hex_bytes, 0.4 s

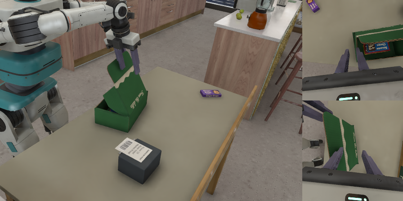R -42 464 961, 22 95 21, 83 -7 -55, 66. L -60 537 1133, 45 88 -14, -32 1 -95, 24. Base. Camera 1543, 6 54 84, 99 -10 0

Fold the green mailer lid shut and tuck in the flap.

93578B8618758116947BC83B74E8BC5F58B5AD3D09800800800
